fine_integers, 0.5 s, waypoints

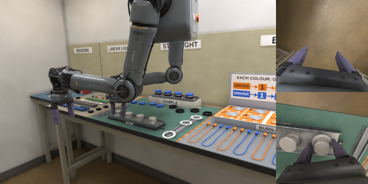R 409 -196 33, 0 0 -100, 100 -3 0, 64. L 500 199 132, 0 0 -100, 0 100 0, 94. Base. Camera -195 994 450, 36 -91 -21, -93 -35 -6
40908,-19599,3337,-22563,-21844,59,6420,49987,19949,13213,0,31415,8,9400,0,0,0

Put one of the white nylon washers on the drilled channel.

40905,-19597,3151,-22599,-21869,0,8348,49993,19955,13214,1,31416,3,9400,-7,-3,-1
